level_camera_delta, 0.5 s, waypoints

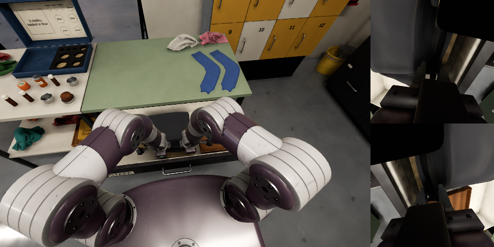R 15 789 352, -3 97 24, -13 -25 96, 30. L -115 790 336, -3 97 25, 14 25 -96, 30. Base. Head -8 58. Camera 864, 0 85 53, 100 0 0

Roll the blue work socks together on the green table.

R500474497496500499500 L500473497496500500500 B500500500
